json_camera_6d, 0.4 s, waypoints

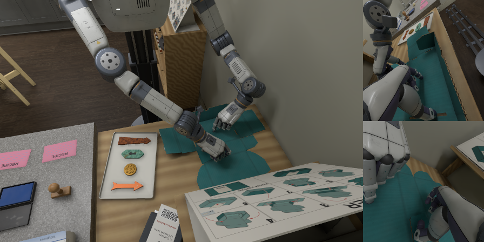R 145 141 812, 14 63 76, 92 20 -34, 26, tips 16 18 106, 16 75 108, 7 44 74, -10 40 66, -22 39 59. L 191 20 893, -1 60 80, 83 -44 34, 56, tips 15 2 124, 15 -95 126, 6 -44 74, -10 -40 66, -21 -39 59. Base. Camera 747, 2 -59 -81
{"right": {"position": [0.145, 0.141, 0.812], "rotation": [0.368, -0.747, 0.553, 0.919, 0.201, -0.340], "gripper": 0.026, "thumb": [0.016, 0.018, 0.106], "index": [0.016, 0.075, 0.108], "middle": [0.007, 0.044, 0.074], "ring": [-0.010, 0.040, 0.066], "little": [-0.022, 0.039, 0.059]}, "left": {"position": [0.191, 0.020, 0.893], "rotation": [-0.557, -0.670, 0.490, 0.830, -0.442, 0.340], "gripper": 0.056, "thumb": [0.015, 0.002, 0.124], "index": [0.015, -0.095, 0.126], "middle": [0.006, -0.044, 0.074], "ring": [-0.010, -0.040, 0.066], "little": [-0.021, -0.039, 0.059]}, "base": [0.000, 0.000, 0.000]}

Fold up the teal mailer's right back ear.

{"right": {"position": [0.143, 0.142, 0.806], "rotation": [0.350, -0.754, 0.556, 0.928, 0.196, -0.318], "gripper": 0.026, "thumb": [0.016, 0.018, 0.106], "index": [0.016, 0.075, 0.108], "middle": [0.007, 0.044, 0.074], "ring": [-0.010, 0.040, 0.066], "little": [-0.021, 0.039, 0.059]}, "left": {"position": [0.189, 0.033, 0.909], "rotation": [-0.558, -0.678, 0.477, 0.829, -0.479, 0.289], "gripper": 0.062, "thumb": [0.015, 0.003, 0.124], "index": [0.013, -0.105, 0.123], "middle": [0.006, -0.044, 0.074], "ring": [-0.010, -0.041, 0.065], "little": [-0.021, -0.039, 0.059]}, "base": [0.000, -0.001, 0.000]}
